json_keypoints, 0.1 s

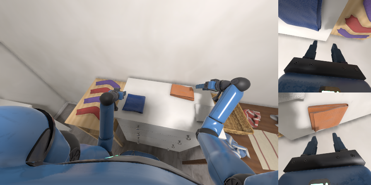R 647 -347 539, 54 34 -77, -17 94 30, 52. L 512 238 500, 75 0 -67, -1 100 0, 48. Base. Head 11 52. Camera 104 15 1059, 61 12 -78, 20 -98 0
{"right": {"points": [582.7, -388.1, 631.7, 653.0, -381.2, 528.2, 640.8, -313.5, 549.5]}, "left": {"points": [423.0, 237.6, 579.5, 512.2, 272.1, 499.4, 512.6, 203.7, 499.6]}, "base": [0.0, 0.0, 0.000], "head": [0.200, 0.900]}

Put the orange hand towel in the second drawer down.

{"right": {"points": [552.4, -359.1, 637.0, 626.8, -366.0, 536.4, 616.5, -295.9, 549.9]}, "left": {"points": [422.7, 237.7, 579.7, 512.0, 272.1, 499.7, 512.4, 203.7, 499.9]}, "base": [0.0, -0.2, 0.000]}
